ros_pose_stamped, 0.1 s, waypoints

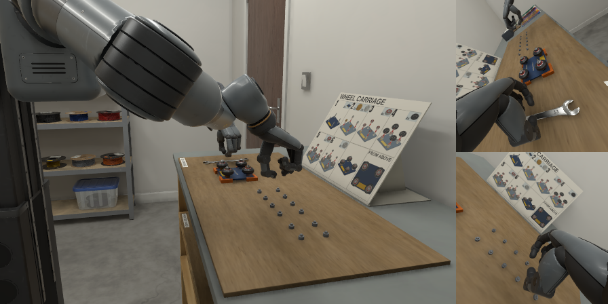R 510 -109 999, 0 0 -100, 98 19 0, 8, tips 17 29 108, 25 64 109, 6 43 75, -13 40 66. L 473 370 936, -2 6 -100, -35 94 6, 10, tips 17 -28 107, 26 -64 109, 6 -44 75, -13 -40 67. Base. Camera 243 -835 1243, 19 95 -23, 98 -19 0
right_pose: {position: {x: 0.5096, y: -0.1092, z: 0.9985}, orientation: {x: -0.635, y: -0.772, z: 0.002, w: 0.001}}
right_gripper: {position: 0.0083}
right_thumb: {thumb_x: 0.0173, thumb_y: 0.0288, thumb_z: 0.1079}
right_index: {index_x: 0.0255, index_y: 0.0637, index_z: 0.1092}
right_middle: {middle_x: 0.0056, middle_y: 0.0435, middle_z: 0.0746}
right_ring: {ring_x: -0.0131, ring_y: 0.0403, ring_z: 0.0664}
left_pose: {position: {x: 0.4731, y: 0.3696, z: 0.9362}, orientation: {x: 0.176, y: -0.984, z: -0.031, w: 0.003}}
left_gripper: {position: 0.0096}
left_thumb: {thumb_x: 0.0170, thumb_y: -0.0280, thumb_z: 0.1072}
left_index: {index_x: 0.0255, index_y: -0.0641, index_z: 0.1088}
left_middle: {middle_x: 0.0056, middle_y: -0.0439, middle_z: 0.0749}
left_ring: {ring_x: -0.0131, ring_y: -0.0403, ring_z: 0.0666}
base: {forward: 0.0000, left: 0.0000, turn_left: 0.000}

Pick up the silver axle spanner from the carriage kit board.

right_pose: {position: {x: 0.5095, y: -0.1097, z: 0.9982}, orientation: {x: -0.635, y: -0.772, z: 0.002, w: 0.001}}
right_gripper: {position: 0.0086}
right_thumb: {thumb_x: 0.0166, thumb_y: 0.0281, thumb_z: 0.1080}
right_index: {index_x: 0.0249, index_y: 0.0638, index_z: 0.1091}
right_middle: {middle_x: 0.0056, middle_y: 0.0435, middle_z: 0.0747}
right_ring: {ring_x: -0.0133, ring_y: 0.0406, ring_z: 0.0655}
left_pose: {position: {x: 0.4750, y: 0.3732, z: 0.9287}, orientation: {x: 0.205, y: -0.978, z: -0.033, w: 0.001}}
left_gripper: {position: 0.0097}
left_thumb: {thumb_x: 0.0169, thumb_y: -0.0280, thumb_z: 0.1072}
left_index: {index_x: 0.0256, index_y: -0.0641, index_z: 0.1088}
left_middle: {middle_x: 0.0056, middle_y: -0.0434, middle_z: 0.0746}
left_ring: {ring_x: -0.0133, ring_y: -0.0403, ring_z: 0.0667}
